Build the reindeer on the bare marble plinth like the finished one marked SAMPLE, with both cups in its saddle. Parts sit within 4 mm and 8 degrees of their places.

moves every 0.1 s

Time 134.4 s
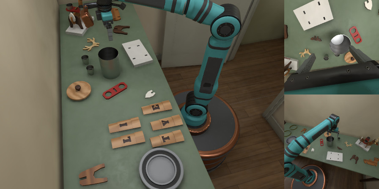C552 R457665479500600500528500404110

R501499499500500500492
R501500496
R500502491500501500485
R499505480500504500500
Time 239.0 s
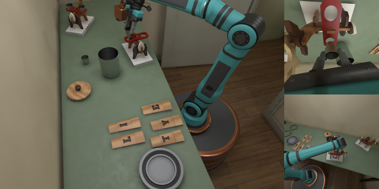C552 R480680504469592476560500420042

hold
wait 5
R501502499
R501504499
R502505499
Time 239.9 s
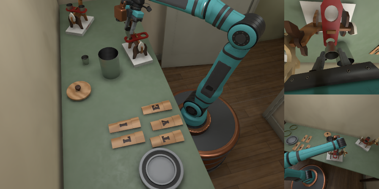C552 R480681504469592477560500420042

R502504499
R502505499
R501505499
R501506500
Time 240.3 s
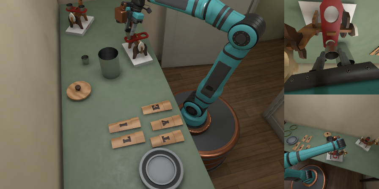C552 R480683504469592477560500420042

R501507500
R501509500
R501511499
R501511499
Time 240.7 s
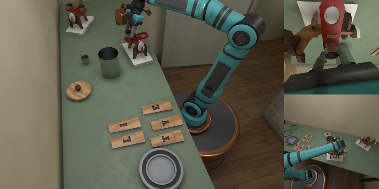C552 R480686504469592477560500420042

R501510499501500500500
R501508500501500498500
R501506500501500497500
R501505500502500496500
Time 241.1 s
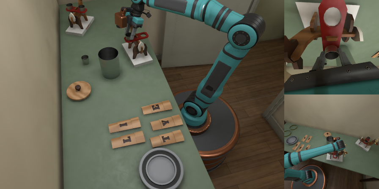C552 R480690504471593478560500420042

R501503499502500495500
R501502499502500495500
R500501499502500495500
hold
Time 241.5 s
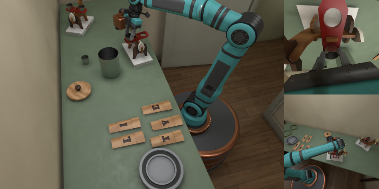C552 R480691504477595480560498420042

hold
hold
R501499500500500500512
hold
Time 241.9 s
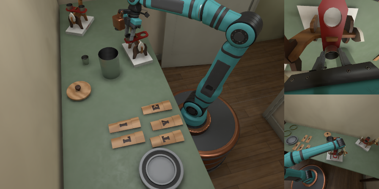C552 R480692504478595480560498420042

hold
hold
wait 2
R503493501
R504487501
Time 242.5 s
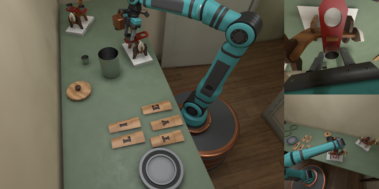C552 R480691504478596480560497420054

R504474501
R501466496
R485469481500501501500
R467481466500503501503
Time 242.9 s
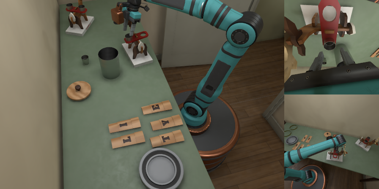C552 R478681501477595481560498420054

R448496469500506501500
R437508483500509502503
R432519502499511503500
R432527513499513503503
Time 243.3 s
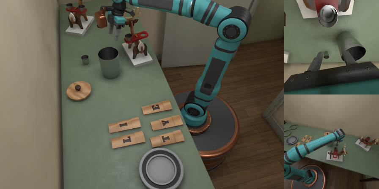C552 R456684496474595483551499414063

R434532510499513503500
R435536501500513503503
R438536489500512503500
R442534481500511503500
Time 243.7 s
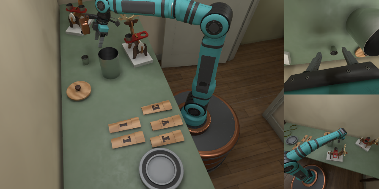C552 R433696496469594487537499407066

R450529479500509503500
R460524479500506503500
R473517484
R483511489
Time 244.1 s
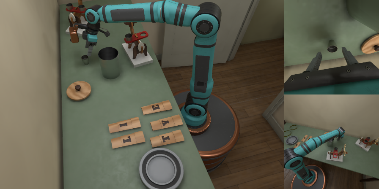C552 R419705490466594490530500405066

R492505494
R497501497500501500500
hold
hold
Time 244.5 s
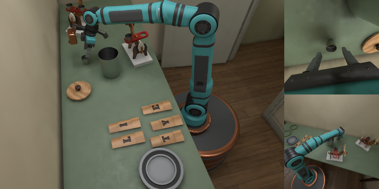C552 R418706489466594490529500404066

hold
R498507499
R495516499
R492523498
R492522498
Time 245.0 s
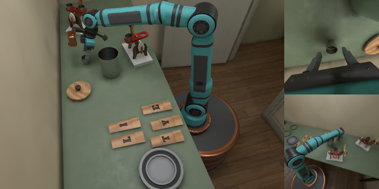C552 R416709489466594490529500404066

R494518497
R496514497
R498509498
R499506499
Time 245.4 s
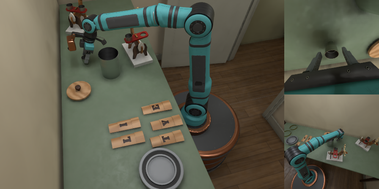C552 R414717488466594490529500404066

R499502499
hold
hold
R501499499500499500460
